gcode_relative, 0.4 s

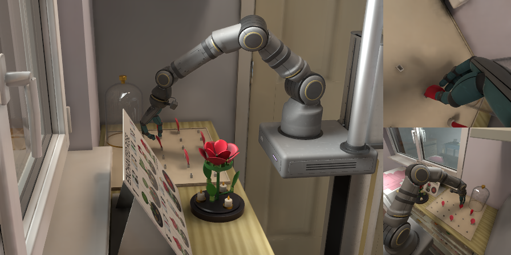R 538 -93 66, -33 -17 -93, 94 0 -33, 10, tips 13 28 105, 18 51 105, 3 51 105. Base. Camera 626 1455 711, -13 -92 -37, -99 13 1

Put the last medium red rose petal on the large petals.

G91 G1 X-0.7 Y-0.4 Z-0.9 A0.0 B0.0 C0.0 S6.9
M100 (thumb) 0.2 3.2 -0.1
M100 (index) 0.0 -3.2 -0.1
M100 (middle) 0.0 -1.4 0.1
